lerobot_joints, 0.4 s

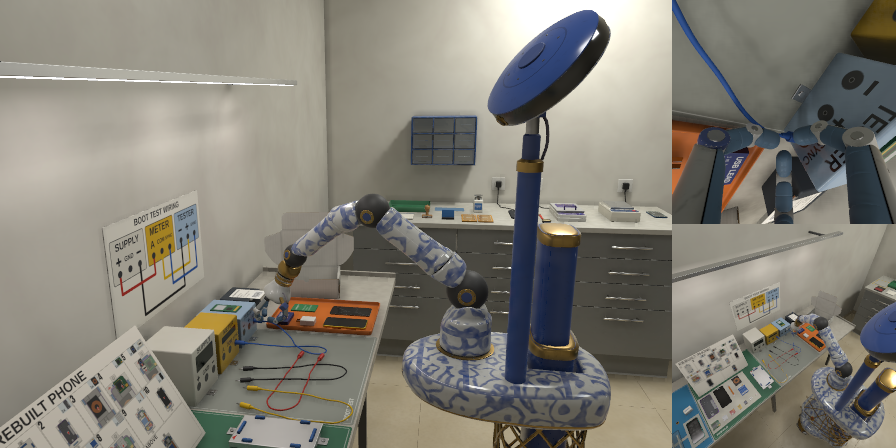R joints 2 45 -15 85 35 29 -40, 696 -116 51, 45 0 -89, 89 3 45, 19, tips 0 -14 131, 17 10 134, -17 10 134. Torso joints 536. Base. Camera 115 1413 771, 21 -95 -24, -98 -21 -2
{"j1.pos": 2.4, "j2.pos": 45.3, "j3.pos": -15.4, "j4.pos": 84.7, "j5.pos": 34.8, "j6.pos": 28.6, "j7.pos": -39.9, "grip.pos": 14, "thumb_x.pos": 0.0, "thumb_y.pos": -13.8, "thumb_z.pos": 131.1, "index_x.pos": 16.8, "index_y.pos": 10.4, "index_z.pos": 134.2, "middle_x.pos": -17.0, "middle_y.pos": 9.7, "middle_z.pos": 134.0, "t1.pos": 535.9, "forward.pos": 0.0, "left.pos": 0.0, "turn_left.pos": 0.0}

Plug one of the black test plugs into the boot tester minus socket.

{"j1.pos": -5.7, "j2.pos": 38.2, "j3.pos": -16.6, "j4.pos": 92.1, "j5.pos": 32.0, "j6.pos": 27.9, "j7.pos": -35.3, "grip.pos": 14, "thumb_x.pos": 0.0, "thumb_y.pos": -17.7, "thumb_z.pos": 132.6, "index_x.pos": 15.8, "index_y.pos": 8.8, "index_z.pos": 133.2, "middle_x.pos": -15.0, "middle_y.pos": 8.7, "middle_z.pos": 133.0, "t1.pos": 535.9, "forward.pos": 0.0, "left.pos": 0.0, "turn_left.pos": 0.0}
